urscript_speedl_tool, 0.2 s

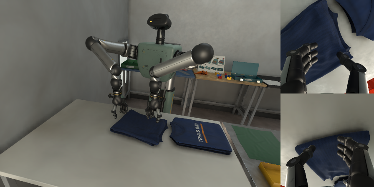R -110 574 919, 10 99 -1, 55 -5 83, 60, tips 0 -42 146, 23 35 147, 0 36 147, -23 35 147. L 127 553 848, 5 99 -9, 51 -11 -85, 52, tips 0 35 145, 23 -34 146, 0 -34 147, -23 -34 147. Base. Camera 645, 3 41 91, 100 -6 0

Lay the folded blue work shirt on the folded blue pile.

speedl(in_tool([0.021, 0.056, -0.015, 0.03, 0.10, 0.58]), a=5) # right
rq_move(141) # right
set_thumb([0.000, 0.000, -0.003]) # right
set_index([0.000, -0.018, -0.002]) # right
set_middle([0.000, -0.013, -0.005]) # right
set_ring([0.000, -0.020, -0.005]) # right
speedl(in_tool([-0.068, -0.016, -0.003, 0.13, -0.07, 0.66]), a=5) # left
rq_move(150) # left
set_thumb([0.000, 0.000, 0.000]) # left
set_index([0.000, 0.000, 0.000]) # left
set_middle([0.000, 0.000, 0.000]) # left
set_ring([0.000, 0.000, 0.000]) # left
set_base([0.000, 0.000, 0.00])
